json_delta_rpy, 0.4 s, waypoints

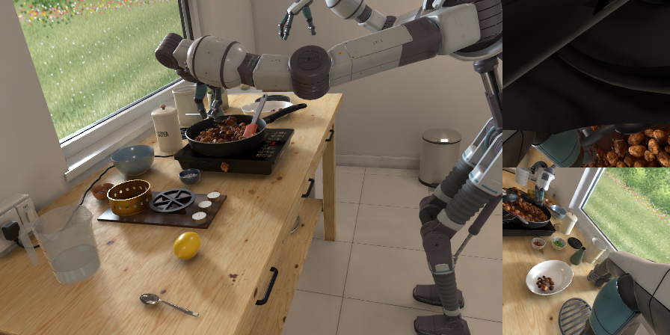R 682 -366 1214, 0 -1 -100, 82 57 -1, 119, tips 21 -14 152, 30 130 154, 6 130 155. L 864 301 1056, 11 1 -99, 51 86 7, 13, tips 20 -38 153, 30 -71 155, 6 -72 154. Base. Camera 260 1503 1461, 33 -84 -43, -94 -32 -10

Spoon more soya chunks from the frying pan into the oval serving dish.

{"right": {"position": {"x": -0.3, "y": 0.2, "z": 0.2}, "rotation": {"roll": 0.1, "pitch": -0.1, "yaw": 0.0}, "thumb": {"thumb_x": -0.1, "thumb_y": 0.1, "thumb_z": 0.0}, "index": {"index_x": 0.1, "index_y": -0.1, "index_z": 0.0}, "middle": {"middle_x": -0.1, "middle_y": -0.1, "middle_z": 0.0}}, "left": {"position": {"x": 1.6, "y": 1.5, "z": 15.1}, "rotation": {"roll": 0.8, "pitch": 2.8, "yaw": 11.6}, "grip": 0.00, "thumb": {"thumb_x": 2.2, "thumb_y": -16.2, "thumb_z": -4.2}, "index": {"index_x": -1.1, "index_y": 12.3, "index_z": -4.8}, "middle": {"middle_x": 0.1, "middle_y": 3.8, "middle_z": -1.3}}, "base": {"forward": 0.0, "left": -0.1, "turn_left": 0.0}}
